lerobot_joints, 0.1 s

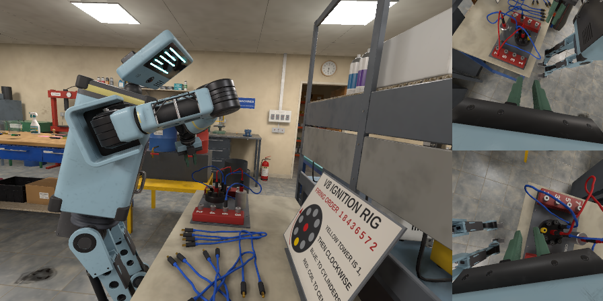R joints 124 16 -104 132 76 -55 24, 295 48 219, 19 40 -90, 96 9 25, 24. L joints 139 70 -112 92 -44 93 105, 420 360 358, -9 -57 -82, -99 17 -1, 21. Torso joints 492. Base. Camera 169 -977 455, 27 95 -16, 96 -27 5
{"right_j1.pos": 124.2, "right_j2.pos": 16.3, "right_j3.pos": -104.4, "right_j4.pos": 131.9, "right_j5.pos": 76.3, "right_j6.pos": -54.6, "right_j7.pos": 24.0, "right_grip.pos": 22, "left_j1.pos": 138.9, "left_j2.pos": 70.0, "left_j3.pos": -112.2, "left_j4.pos": 91.6, "left_j5.pos": -43.7, "left_j6.pos": 92.5, "left_j7.pos": 104.6, "left_grip.pos": 19, "t1.pos": 491.8, "forward.pos": 0.0, "left.pos": 0.0, "turn_left.pos": 0.0}

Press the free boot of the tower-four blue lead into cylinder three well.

{"right_j1.pos": 122.2, "right_j2.pos": 12.6, "right_j3.pos": -108.1, "right_j4.pos": 132.6, "right_j5.pos": 61.0, "right_j6.pos": -57.1, "right_j7.pos": 29.1, "right_grip.pos": 22, "left_j1.pos": 138.8, "left_j2.pos": 70.0, "left_j3.pos": -112.2, "left_j4.pos": 91.6, "left_j5.pos": -43.7, "left_j6.pos": 92.5, "left_j7.pos": 104.5, "left_grip.pos": 19, "t1.pos": 491.9, "forward.pos": 0.1, "left.pos": 0.0, "turn_left.pos": 0.0}
